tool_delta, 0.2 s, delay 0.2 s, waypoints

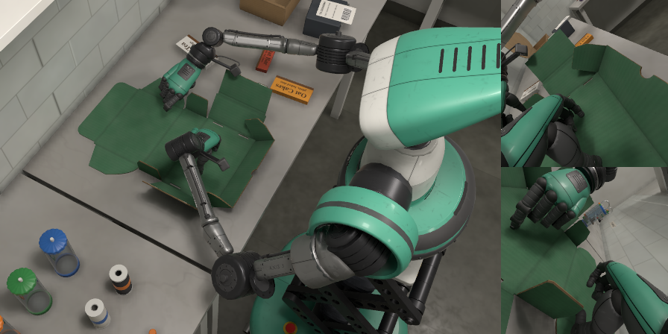R -137 1279 970, -36 93 -6, -48 -24 -84, 25, tips 16 19 106, 16 74 108, 6 44 74, -10 40 66, -22 39 60. L -32 1304 807, -2 100 1, -45 0 -89, 48, tips 14 -3 125, 14 -88 125, 6 -43 73, -10 -41 64, -22 -40 59. Base. Camera 1321, 5 85 52, 100 -6 0

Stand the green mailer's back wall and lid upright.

R528504469500500500499t502500500i500501500m500501500r500500500l501499500 L501503514496501500501t500500500i501498501m500500500r500500500l500500500 B500500500
